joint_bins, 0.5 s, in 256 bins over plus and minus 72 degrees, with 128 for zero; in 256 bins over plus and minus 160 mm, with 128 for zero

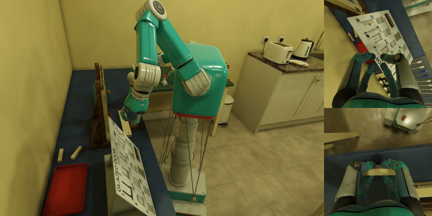R joints 47 45 -68 96 61 -78 -2, 421 -226 784, 0 0 -100, 48 88 0, 22, tips 0 -17 121, 18 0 122, 0 18 122, -18 0 122. L joints 141 16 117 135 -112 -72 -76, 274 441 1139, 29 -15 -94, -81 -56 -16, 19, tips 0 16 123, 17 0 123, 0 -16 123, -17 0 123. Torso joints 495. Base. Camera 123 1025 1585, 5 -84 -55, -99 -11 7

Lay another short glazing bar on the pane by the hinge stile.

132 132 130 135 132 123 131 14 128 128 128 128 128 128 128 128 128 128 128 128 128 128 128 128 128 128 128 39 128 128 128 128 128 128 128 128 128 128 128 128 129 128 128 128
